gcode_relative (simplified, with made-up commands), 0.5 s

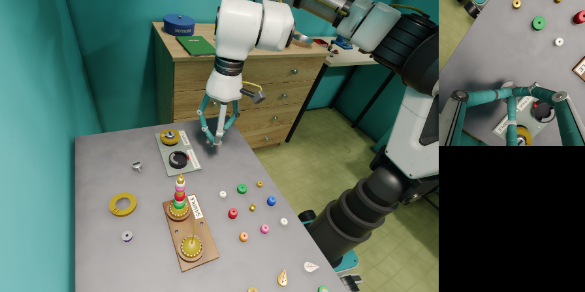R 499 -185 76, -1 0 -100, 95 31 0, 0, tips 0 -6 199, 5 4 199, -6 3 199. Base. Camera 662 234 493, -28 -66 -70, -96 25 15

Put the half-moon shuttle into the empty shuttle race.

G91 G1 X68.1 Y6.4 Z-9.2 A-0.3 B-0.1 C-37.2 S0.0
